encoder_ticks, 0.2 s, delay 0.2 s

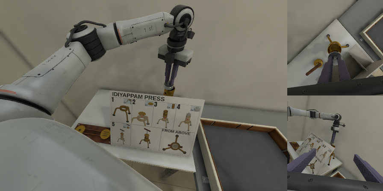R joints -16 43 60 123 -50 86 -51, 328 -312 1178, 50 86 -15, 87 -47 17, 128. L joints 100 24 -86 75 -87 96 39, 558 124 1064, 9 -2 -100, -22 -98 0, 17. Torso joints 389. Base. Head 30 45. Camera 141 40 1361, 62 35 -70, 49 -87 0
1863,2538,2727,3443,1479,3023,1468,128,3186,2322,1073,2901,1062,3141,2487,17,389,0,0,2048,2386,2556

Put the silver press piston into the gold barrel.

1863,2538,2727,3443,1480,3023,1468,128,3171,2219,1056,2693,1070,3171,2383,0,389,0,0,2048,2385,2556
